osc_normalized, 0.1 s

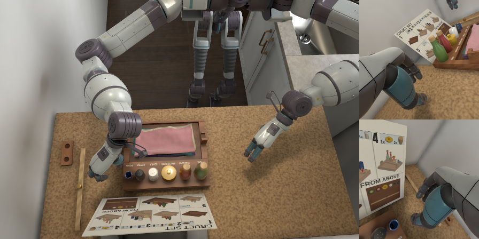R 794 -508 184, 0 3 -100, 57 -82 -2, 43, tips 21 27 153, 30 90 154, 6 90 154. L 709 41 132, 23 -19 -95, -72 62 -30, 40, tips 21 -28 153, 30 -88 155, 6 -88 154. Base. Camera 1051 -296 1214, -41 4 -91, 2 100 3

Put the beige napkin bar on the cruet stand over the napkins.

[0.020, -0.120, -0.037, 0.001, 0.006, -0.104, 0.28, 0.000, 0.000, 0.000, 0.000, 0.000, 0.000, 0.000, 0.000, 0.000, 0.000, 0.000, 0.000, 0.000, 0.000, 0.000, 0.33, 0.000, 0.000, 0.000, 0.000, 0.000, 0.000, 0.000, 0.000, 0.000, 0.000, 0.000, 0.000]
